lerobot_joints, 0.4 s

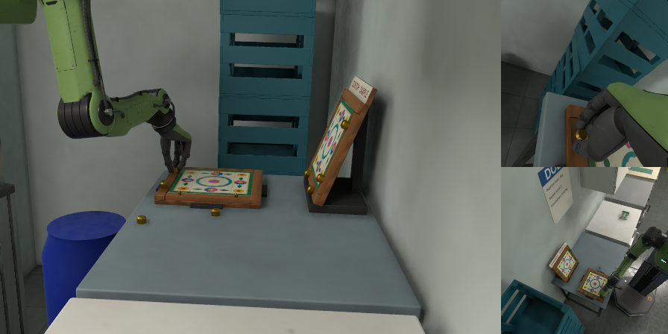R joints -9 10 102 -57 16, 436 -230 881, 0 0 -100, 98 -20 0, 13, tips 16 32 124, 24 60 125, 7 60 125, -11 43 56. Torso joints 884. Base. Camera -822 -852 1283, 92 29 -27, 31 -95 3
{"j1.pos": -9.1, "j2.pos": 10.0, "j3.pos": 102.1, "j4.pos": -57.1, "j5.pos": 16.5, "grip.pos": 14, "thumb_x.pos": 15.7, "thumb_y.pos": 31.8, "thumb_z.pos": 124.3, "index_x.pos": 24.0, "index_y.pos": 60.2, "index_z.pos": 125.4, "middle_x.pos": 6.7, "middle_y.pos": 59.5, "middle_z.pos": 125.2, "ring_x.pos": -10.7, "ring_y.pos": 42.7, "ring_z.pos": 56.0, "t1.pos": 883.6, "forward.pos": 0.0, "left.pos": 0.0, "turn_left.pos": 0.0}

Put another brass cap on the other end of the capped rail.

{"j1.pos": -9.1, "j2.pos": 10.0, "j3.pos": 102.1, "j4.pos": -57.1, "j5.pos": 16.4, "grip.pos": 17, "thumb_x.pos": 15.6, "thumb_y.pos": 29.7, "thumb_z.pos": 124.3, "index_x.pos": 24.0, "index_y.pos": 62.9, "index_z.pos": 125.5, "middle_x.pos": 6.7, "middle_y.pos": 62.2, "middle_z.pos": 125.4, "ring_x.pos": -10.2, "ring_y.pos": 42.4, "ring_z.pos": 56.3, "t1.pos": 883.6, "forward.pos": 0.0, "left.pos": 0.0, "turn_left.pos": 0.0}
